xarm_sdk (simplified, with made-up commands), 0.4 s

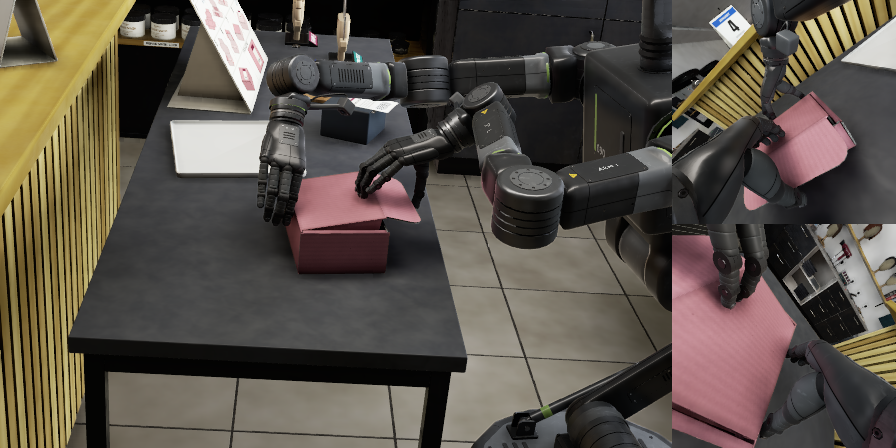R 682 -28 865, 19 1 -98, 2 100 2, 96, tips 15 -12 123, 21 105 124, 4 106 126, -12 107 122, -28 103 103. L 498 -6 893, 27 0 -96, -96 -2 -27, 88, tips 15 5 124, 21 -99 125, 4 -98 125, -13 -99 121, -28 -97 106. Base. Camera 921 1582 1614, -19 -88 -43, -98 17 7
right.set_servo_cartesian([681.7, -28.3, 864.7, 179.1, 11.2, 178.4])
right.set_gripper_position(850)
right.move_thumb(14.9, -12.4, 122.9)
right.move_index(21.4, 105.5, 124.3)
right.move_middle(3.6, 106.1, 125.5)
right.move_ring(-12.4, 107.0, 121.5)
right.move_little(-27.9, 103.1, 103.0)
left.set_servo_cartesian([497.9, -6.0, 892.9, -164.2, 0.0, -89.1])
left.set_gripper_position(781)
left.move_thumb(15.1, 4.8, 124.2)
left.move_index(21.1, -98.6, 125.3)
left.move_middle(4.0, -98.0, 125.0)
left.move_ring(-12.6, -98.7, 121.2)
left.move_little(-27.6, -97.5, 105.9)
base.move(0.0, 0.0, 0.0)

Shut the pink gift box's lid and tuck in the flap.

right.set_servo_cartesian([681.8, -28.1, 864.4, 179.1, 11.1, 178.4])
right.move_thumb(15.0, -12.4, 123.1)
right.move_index(21.3, 105.5, 124.5)
right.move_middle(3.7, 106.3, 125.5)
right.move_ring(-12.3, 106.5, 121.5)
right.move_little(-28.3, 104.4, 102.1)
left.set_servo_cartesian([497.0, -6.0, 879.0, -161.8, 0.0, -89.0])
left.set_gripper_position(782)
left.move_thumb(15.4, 4.2, 124.0)
left.move_index(21.0, -97.7, 125.3)
left.move_middle(4.0, -99.0, 126.0)
left.move_ring(-12.6, -98.1, 121.2)
left.move_little(-27.9, -99.2, 105.6)
base.move(0.1, 0.0, 0.0)
